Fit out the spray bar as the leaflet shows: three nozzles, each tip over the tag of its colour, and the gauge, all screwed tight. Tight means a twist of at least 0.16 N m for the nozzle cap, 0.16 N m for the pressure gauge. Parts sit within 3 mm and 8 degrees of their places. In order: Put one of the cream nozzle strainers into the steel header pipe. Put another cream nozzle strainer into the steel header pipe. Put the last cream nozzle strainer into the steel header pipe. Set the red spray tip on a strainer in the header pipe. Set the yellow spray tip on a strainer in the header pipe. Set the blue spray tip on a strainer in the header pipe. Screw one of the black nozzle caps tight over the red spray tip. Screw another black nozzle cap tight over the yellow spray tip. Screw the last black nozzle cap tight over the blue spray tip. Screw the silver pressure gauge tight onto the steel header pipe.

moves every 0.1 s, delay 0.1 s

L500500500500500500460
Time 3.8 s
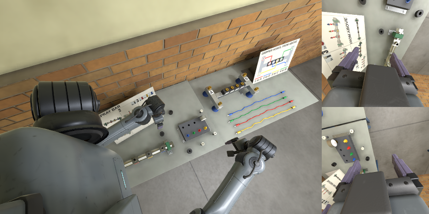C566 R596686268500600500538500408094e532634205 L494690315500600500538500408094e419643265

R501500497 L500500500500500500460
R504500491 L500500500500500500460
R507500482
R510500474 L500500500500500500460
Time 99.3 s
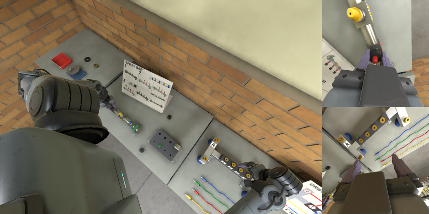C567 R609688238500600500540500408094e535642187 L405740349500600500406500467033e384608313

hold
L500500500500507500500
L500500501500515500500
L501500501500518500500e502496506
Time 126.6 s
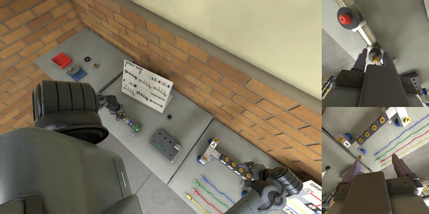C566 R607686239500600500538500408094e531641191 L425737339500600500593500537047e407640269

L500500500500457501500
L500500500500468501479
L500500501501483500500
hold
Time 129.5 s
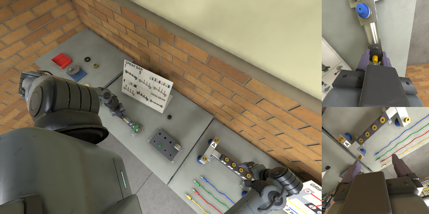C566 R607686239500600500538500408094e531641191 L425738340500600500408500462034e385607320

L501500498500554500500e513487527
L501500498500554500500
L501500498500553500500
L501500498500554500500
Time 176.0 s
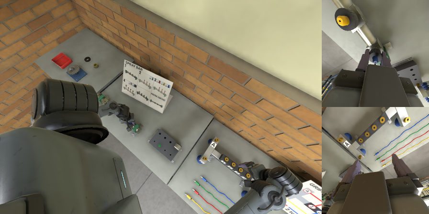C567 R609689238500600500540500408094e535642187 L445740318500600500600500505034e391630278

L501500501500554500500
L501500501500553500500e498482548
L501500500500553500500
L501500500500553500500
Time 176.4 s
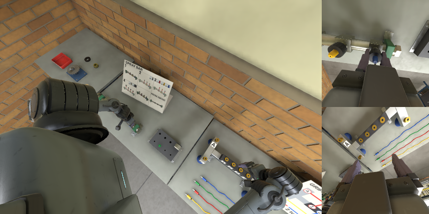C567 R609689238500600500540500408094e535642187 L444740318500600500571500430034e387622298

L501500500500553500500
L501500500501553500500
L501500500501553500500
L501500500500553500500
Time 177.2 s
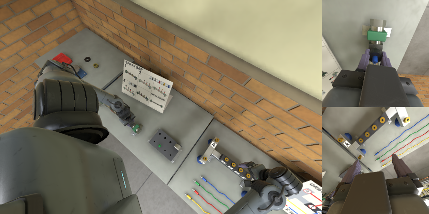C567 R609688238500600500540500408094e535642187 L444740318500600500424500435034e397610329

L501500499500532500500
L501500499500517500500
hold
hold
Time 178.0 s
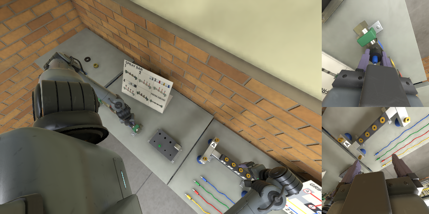C567 R609688238500600500540500408094e535642187 L445740319500600500400500491034e402608335

L501500499500519500500
L500500499500518500500
L500500499500514500500
L500500499500510500500
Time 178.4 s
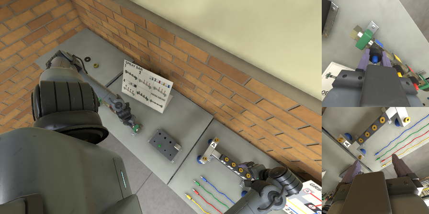C567 R609688238500600500540500408094e535642187 L445740319500600500402500518034e404607336

L500500500500498500500
hold
hold
hold
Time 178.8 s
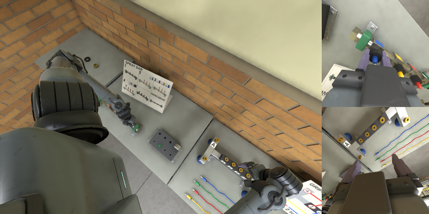C567 R609688238500600500540500408094e535642187 L444740318500600500402500521034e404607337

hold
L500500500500512500500
L500500500500526500500
L500500500500532500500
L500500500500532500500
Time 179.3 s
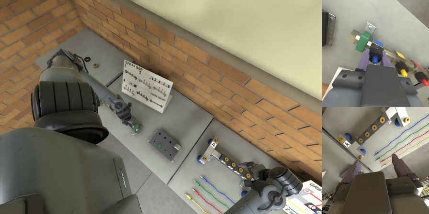C567 R609688238500600500540500408094e535642187 L445740318500600500408500538035e405607338

L500500500500531500500
L500500500500531500514
L500500500500521500500
hold
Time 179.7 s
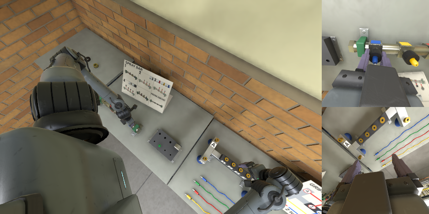C567 R609688238500600500540500408094e535642187 L445741318500600500434500575035e408606340

hold
hold
hold
hold
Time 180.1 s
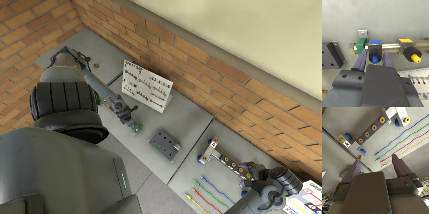C567 R609688238500600500540500408094e535642187 L445740318500600500439500579048e408606340

hold
L500491500500492500500
L500482500500481500500
L501475500500467500500
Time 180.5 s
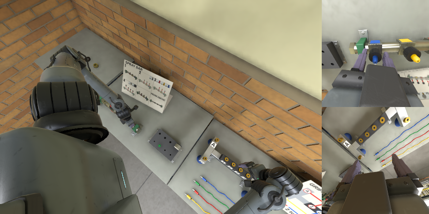C567 R609688238500600500540500408094e535642187 L445739318500600500435500576048e408605341

L507471497500456500521
L523475489500452500500
L539482480500450500500
L550491474499449500500
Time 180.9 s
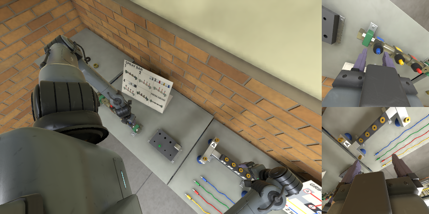C567 R609688238500600500540500408094e535642187 L452726315500600500401500516048e407601343

L553497473500450501500
L555501473500450501500e507560460
L555504473500450500500e513562453
L554505473500450500500e521559448
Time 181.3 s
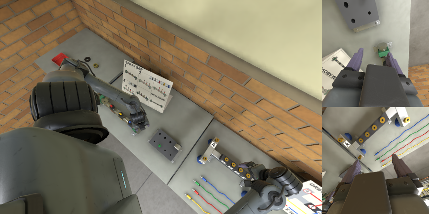C567 R609688238500600500540500408094e535642187 L473725305500600500413500450069e409618332

L554504472500450500500
L554504472500450500500
L554505473500451500500
L554505472500451500500
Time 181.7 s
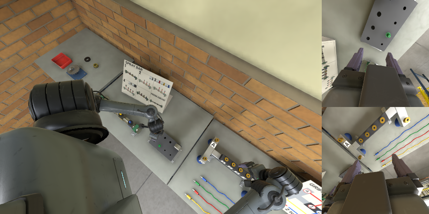C567 R609689238500600500540500408094e535642187 L497727294500600500473500404069e421642307

L554506472501450501500
L550507475501450501500
L545508478501453500500
L531510485501464499500
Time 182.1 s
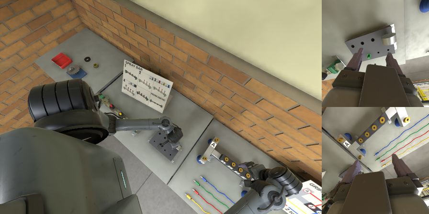C567 R609688238500600500540500408094e535642187 L521730282499600499548500412069e439652287

L518510491501476499500
L507506497500488499500
L502502500500496499500
hold
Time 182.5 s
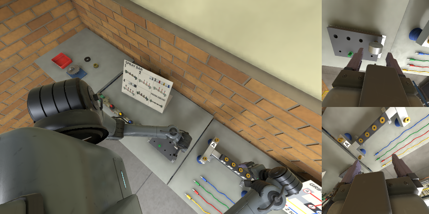C567 R609689238500600500540500408094e535642187 L531733277499600499579500438069e446653284

hold
hold
hold
hold
L500507500
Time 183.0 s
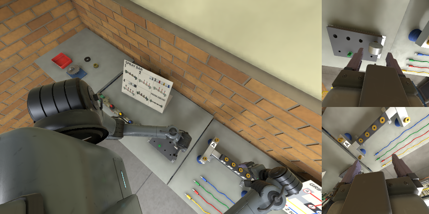C567 R609689238500600500540500408094e535642187 L531734278500600500579500439069e446653285

L500515500
L500521500
L501523500
L500521500
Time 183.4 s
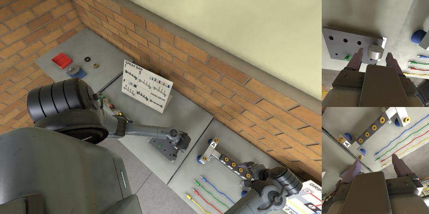C567 R609689238500600500540500408094e535642187 L531741278499600500579500438069e448653287

L500517500
L500509500
L500502500
L500500500
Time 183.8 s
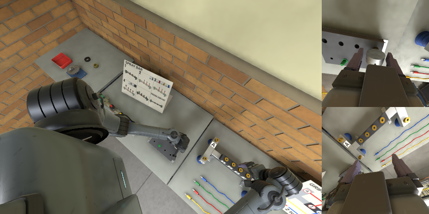C567 R609689238500600500540500408094e535642187 L531747278500600500579500438069e451653288

L500500500500500499472
hold
hold
hold
hold
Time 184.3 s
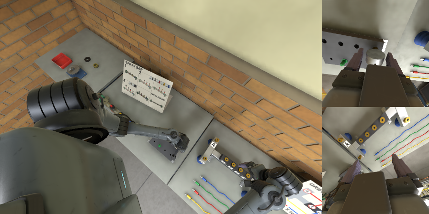C567 R609689238500600500540500408094e535642187 L531747278500600500579500438069e451653288

hold
hold
hold
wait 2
L500492500
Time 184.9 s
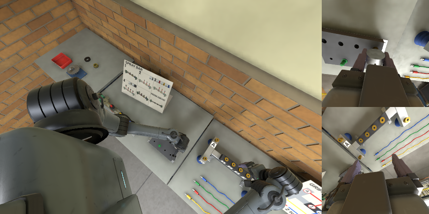C567 R609689238500600500540500408094e535642187 L531747278500600500579500438049e451653288

L499482501
L493472504
L484466510
L471469518
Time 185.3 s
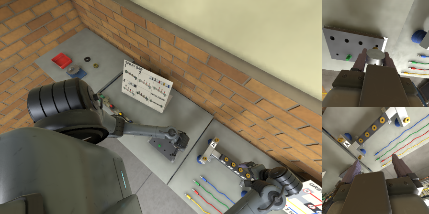C567 R609688238500600500540500408094e535642187 L529737279501600500579499438049e446653287

L460475525e459495491
L453483530
L451489532
L451493530500500501500
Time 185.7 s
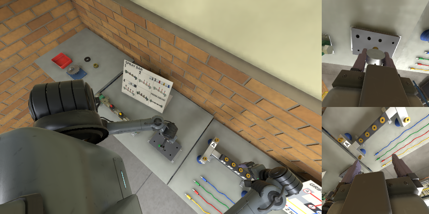C567 R609688238500600500540500408094e535642188 L507727292501600500579499438049e424649280

L451494531
L451495532
L450496531e474488490
L451495531
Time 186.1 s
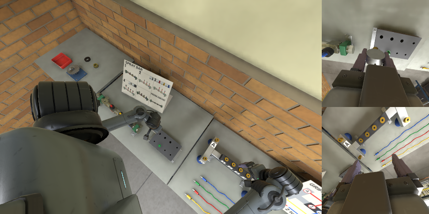C567 R609688238500600500540500408094e535642188 L488725303500600500579499438049e414645274

L451495532
L451496530
L451495531e478486506
L450495532
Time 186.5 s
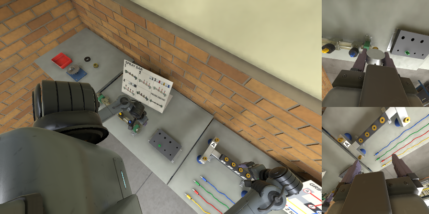C567 R609688238500600500540500408094e535642188 L465722317500600500579500438049e405640271

L451495532
L451495531
L451495531
L451495531
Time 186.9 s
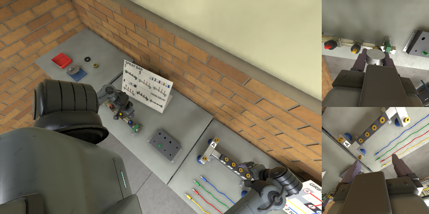C567 R609689238500600500540500408094e535642187 L440720332500600500579500438049e393631277

L451495531
L451495531
L451495531
L451496531
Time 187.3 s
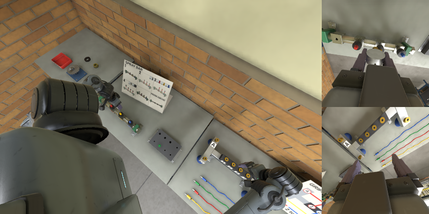C567 R609689238500600500540500408094e535642187 L421718344500600500579499438049e387626281

L450497531
L451500531
L453505530
L459515527
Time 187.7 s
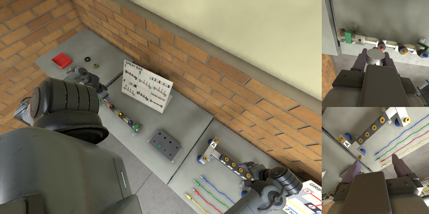C567 R609689238500600500540500408094e535642187 L398718357500600500579499438049e383620290

L467522521
L480522512
L492518505
L499511501
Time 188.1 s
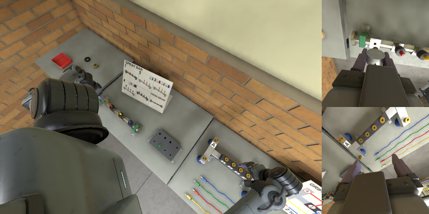C567 R609689238500600500540500408094e535642187 L385727365500600500579500438049e386619301

hold
L500500499
hold
hold
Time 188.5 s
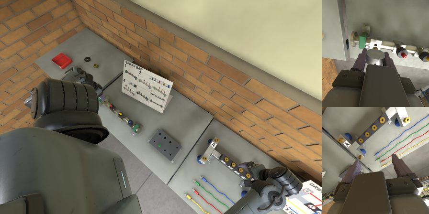C567 R609689238500600500540500408094e535642187 L386729365500600500579500438049e387620302

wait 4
L500501500
L500503500
L500505500
L500506501
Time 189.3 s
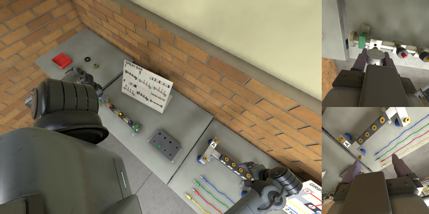C567 R609689238500600500540500408094e535642187 L386729365500600500579500438049e388620302

L500505501
L500505501
L500505500
L500505500
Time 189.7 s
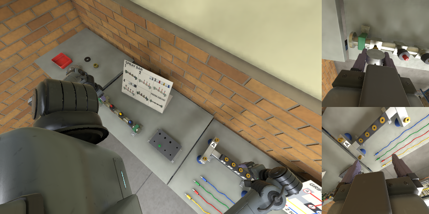C567 R609689238500600500540500408094e535642187 L385732365500600500579500438049e389621303

L500505500
L500505500
L500505500
L501505501
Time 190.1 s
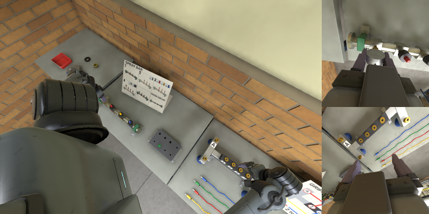C567 R609689238500600500540500408094e535642187 L385735365500600500579500438049e390623304

L500505501
L500505500
L500504500
L500502500
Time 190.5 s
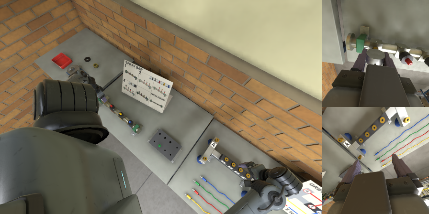C567 R609689238500600500540500408094e535642187 L386737365500600500579500438049e392623305

hold
L500499500
hold
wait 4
L500500500500514500500
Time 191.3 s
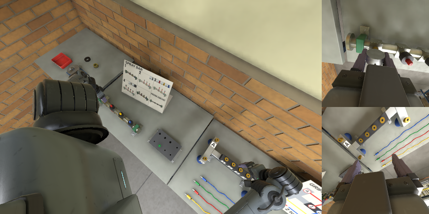C567 R609689238500600500540500408094e535642187 L386737365500600500579500438049e392623305

L500500500500529500500
L500500501500542500500
L500500501500552500500
L500500501500556500500
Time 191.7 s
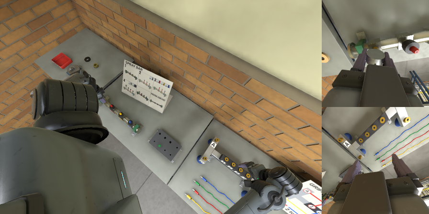C567 R609689238500600500540500408094e535642187 L386737365500600500539500408049e390620308

L500501501500557500500
L500501501500557500500
L500501501500557500500
L500501501500557500500
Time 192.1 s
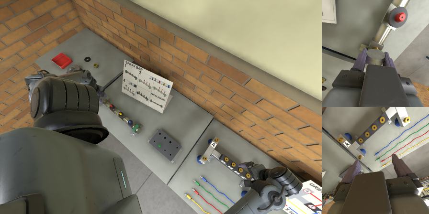C567 R609689238500600500540500408094e535642187 L386737365500600500453500412049e388612315

L500501501500557500500
L500501501500557500500e505487517
L500501501500557500500
L500501501500557500500
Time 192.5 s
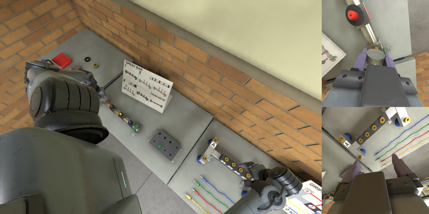C567 R609689238500600500540500408094e535642187 L386737365500600500402500480049e389605323

L501501501500555500500
L500501501500546500500
L500501501500534500518
L500501501500519500500
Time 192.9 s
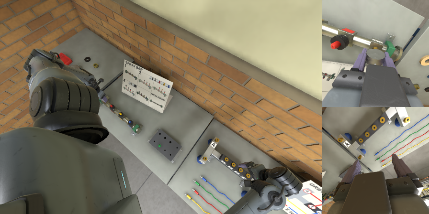C567 R609689238500600500540500408094e535642187 L386737365500600500415500553049e392600330

hold
hold
hold
hold
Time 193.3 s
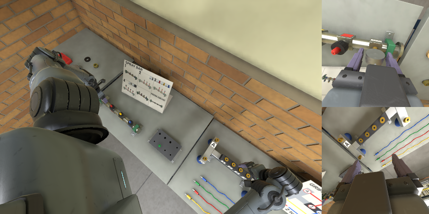C567 R609689238500600500540500408094e535642187 L386737365500600500421500562067e393599332

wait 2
L501500500500487500500e495503493
L501500500500473500500
L499500499500461500500
L499500500500451500500
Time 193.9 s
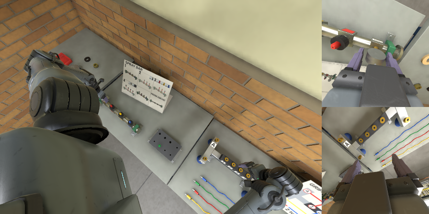C567 R609688238500600500540500408094e535642187 L386737365500600500410500544067e392601329

L500500500500447500500
L501500500500447500500
L500500500500447500500
L500501500500447500500
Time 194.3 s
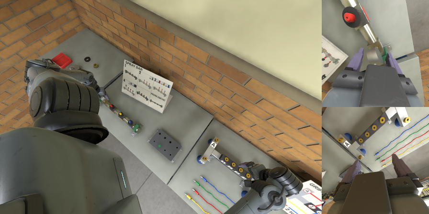C567 R609688238500600500540500408094e535642187 L386737365500600500405500467067e389605323

L500501500500447500500
L500500500500447500500e500518482
L500500500500447500500
L500500499500447500500
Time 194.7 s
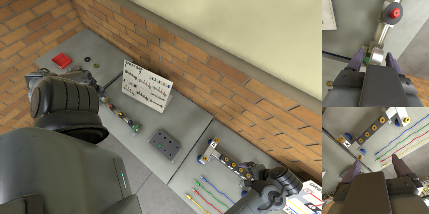C567 R609688238500600500540500408094e535642187 L386737365500600500461500408067e388612315

L500500500500447500500
L500500500500447500500
L501501500500446500500
L500501500500447500500
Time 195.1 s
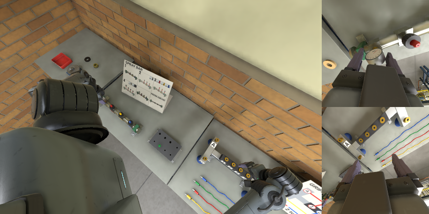C567 R609689238500600500540500408094e535642187 L386737365500600500551500414067e390621307

L500500500500447500500
L500500501500447500500
L500500500500447500500
L500500500500447500500
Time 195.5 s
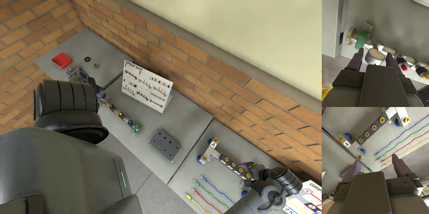C567 R609689238500600500540500408094e535642187 L386737365500600500598500479067e394628302

L500500500500447500500
L501500501500446500500e516517490
L500501500500447500500
L500501499500447500500
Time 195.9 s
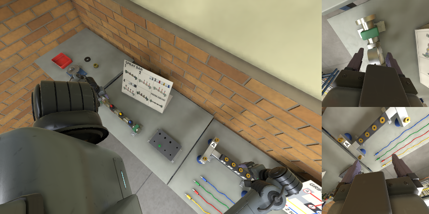C567 R609689238500600500540500408094e535642187 L386737365500600500587500550067e399633299

L500500500500446500500
L500500501500447500500
L500500501500447500500
L500500500500447501500
